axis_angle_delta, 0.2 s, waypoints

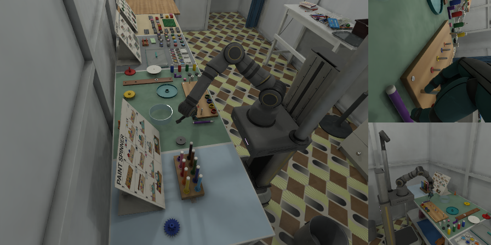R 369 -126 61, -50 3 -87, -6 -100 0, 17, tips 13 19 105, 13 60 105, 5 37 62. Base. Camera 631 604 858, -17 -65 -74, -98 20 5

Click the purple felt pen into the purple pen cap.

position: 0.0 0.0 -1.1; rotation: 0.97 -0.23 0.00 0.5; gripper: 1.4; thumb: 0.0 0.3 0.0; index: 0.0 -0.3 0.0; middle: 0.0 0.0 0.1
base: 0.0 0.0 0.0
